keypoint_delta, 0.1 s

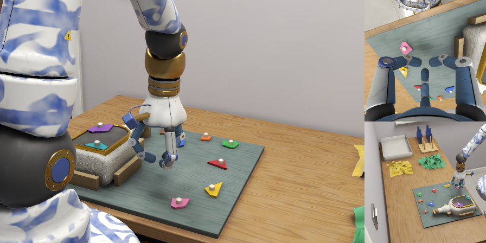R -27 374 722, -2 100 0, -38 -1 92, 18, tips 0 -17 132, 15 9 132, -15 8 132. Base. Camera 456, 2 36 93, 100 -5 0

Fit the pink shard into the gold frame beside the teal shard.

R527519473505499505498500491t500500500i500500500m500500500 B500500500
